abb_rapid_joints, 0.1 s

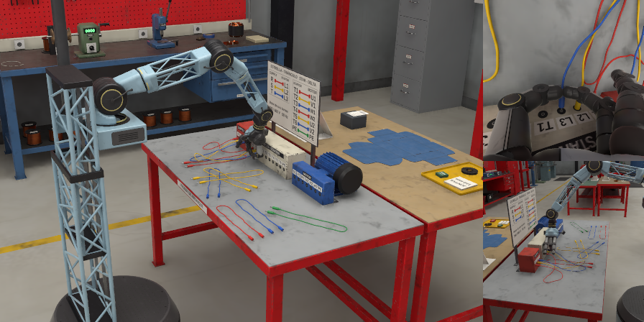R joints 6 71 20 74 2 37 -93, 842 171 44, -3 34 -94, -3 94 34, 0, tips 0 -13 158, 30 95 176, 0 7 161, -30 95 177. Torso joints 673. Camera -655 -2411 1222, 45 81 -38, 87 -49 0
MoveAbsJ [6.0,71.3,19.7,73.8,1.9,37.3,-92.6], vmax, fine, tool0;
g_MoveTo 0.0;
Set_thumb [0.0,-13.1,158.0];
Set_index [30.3,95.0,176.3];
Set_middle [0.0,7.3,160.7];
Set_ring [-30.3,94.9,176.6];
Set_torso [672.6];

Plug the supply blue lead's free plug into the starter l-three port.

MoveAbsJ [7.2,70.0,20.8,77.2,1.2,31.7,-95.0], vmax, fine, tool0;
g_MoveTo 0.3;
Set_thumb [0.0,-4.8,152.9];
Set_index [30.3,95.4,175.9];
Set_middle [0.0,-6.5,151.9];
Set_ring [-30.3,95.2,176.2];
